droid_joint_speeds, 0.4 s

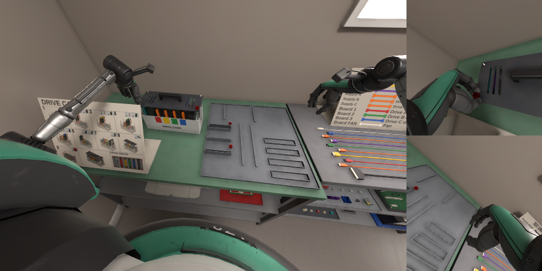R joints 52 38 -28 83 49 -79 3, 609 -274 236, 0 -1 -100, 96 27 0, 28, tips 15 25 124, 24 68 125, 7 68 125, -10 40 66, -21 39 60. L joints 28 58 -18 96 31 -84 56, 516 477 183, -1 2 -100, -71 -70 -1, 10, tips 16 -32 125, 24 -56 126, 6 -57 126, -10 -40 65, -21 -39 59. Torso joints 367. Base. Head 17 49. Camera 85 23 571, 61 19 -77, 28 -96 -1

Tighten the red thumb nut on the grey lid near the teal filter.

[-0.01, 0.00, 0.00, 0.00, 0.00, 0.01, 0.00, 0.71, 0.000, 0.000, 0.000, 0.000, 0.000, 0.000, 0.000, 0.000, 0.000, 0.000, 0.000, 0.000, 0.000, 0.000, 0.000, -0.18, 0.32, 0.16, -0.35, 1.57, 0.84, -2.46, 1.00, -0.002, -0.006, -0.001, -0.001, 0.004, -0.002, 0.000, 0.003, -0.001, 0.000, 0.000, -0.006, 0.001, -0.001, -0.007, 0.002, 0.000, 0.000, 0.000, 0.00, 0.00]
